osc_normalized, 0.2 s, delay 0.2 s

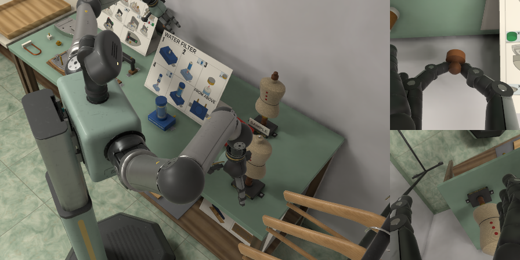R 345 -338 304, -1 0 -100, 0 100 0, 126, tips 0 -75 145, 23 74 147, 0 74 147, -23 74 147. L 607 701 218, 47 10 -88, -21 98 0, 13, tips 0 16 144, 23 -85 142, 0 -15 146, -23 -80 144. Base. Camera -139 -916 1381, 34 57 -74, 88 -47 4

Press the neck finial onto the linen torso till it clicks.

[0.000, 0.000, 0.000, 0.000, 0.000, 0.000, -1.00, 0.000, 0.000, 0.000, 0.000, 0.000, 0.000, 0.000, 0.000, 0.000, 0.000, 0.000, 0.000, -0.025, -0.287, 0.200, 0.005, 0.007, -0.134, 1.00, 0.000, 0.000, 0.000, 0.000, 0.006, 0.004, 0.000, 0.000, 0.000, 0.000, 0.000, 0.000, 0.000, 0.000, 0.000]
